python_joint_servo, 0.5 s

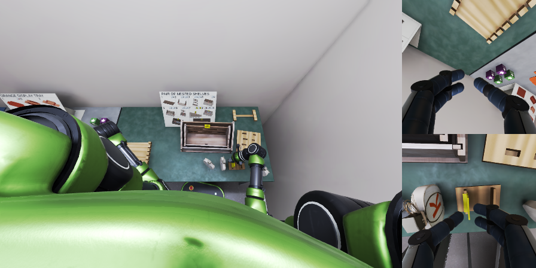R joints 1 -14 99 35 -95 72, 355 -170 113, 4 -5 -100, 27 -96 6, 16, tips 0 -17 146, 12 15 146, -12 16 146. L joints 55 -12 126 -29 -80 -92, 302 573 317, 45 30 -84, -68 73 -11, 14, tips 0 16 145, 12 -16 147, -12 -15 147. Torso joints 838. Base. Camera 91 14 1021, 41 9 -91, 21 -98 0
right.servo_j([0.024, -0.244, 1.730, 0.619, -1.662, 1.261])
right.gripper.move(0.016)
right.move_thumb(0.000, -0.017, 0.146)
right.move_index(0.012, 0.015, 0.146)
right.move_middle(-0.012, 0.016, 0.146)
left.servo_j([0.952, -0.206, 2.207, -0.501, -1.398, -1.605])
left.gripper.move(0.014)
left.move_thumb(0.000, 0.016, 0.145)
left.move_index(0.012, -0.016, 0.147)
left.move_middle(-0.012, -0.015, 0.147)
torso.move(0.838)
base.move(0.000, 0.000, 0.000)

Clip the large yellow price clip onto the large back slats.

right.servo_j([0.037, -0.232, 1.705, 0.626, -1.663, 1.288])
right.move_thumb(0.000, -0.017, 0.145)
right.move_index(0.012, 0.016, 0.146)
left.gripper.move(0.015)
base.move(0.000, 0.000, 0.001)
